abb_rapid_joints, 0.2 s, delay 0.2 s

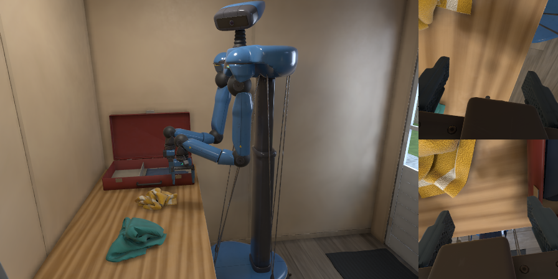R joints -21 4 105 0 -109 21, 433 -80 167, 0 0 -100, 0 -100 0, 94. L joints -17 -8 118 0 -111 -72, 366 127 167, -1 1 -100, -100 -1 1, 94. Torso joints 815. Base. Camera 374 1511 785, -11 -96 -27, -99 12 -2
T_ROB_R: MoveAbsJ [-21.1,4.5,104.7,0.0,-109.2,21.1], vmax, fine, tool0;
T_ROB_R: g_MoveTo 94.0;
T_ROB_L: MoveAbsJ [-17.4,-7.5,117.9,-0.2,-110.7,-72.3], vmax, fine, tool0;
T_ROB_L: g_MoveTo 94.0;
Set_torso [815.2];
Set_base [0.0,0.0,0.0];

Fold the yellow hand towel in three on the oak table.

T_ROB_R: MoveAbsJ [-21.2,4.3,105.0,0.0,-109.3,21.1], vmax, fine, tool0;
T_ROB_L: MoveAbsJ [-17.5,-7.7,118.1,-0.3,-110.7,-72.2], vmax, fine, tool0;
Set_base [50.1,0.4,0.0];
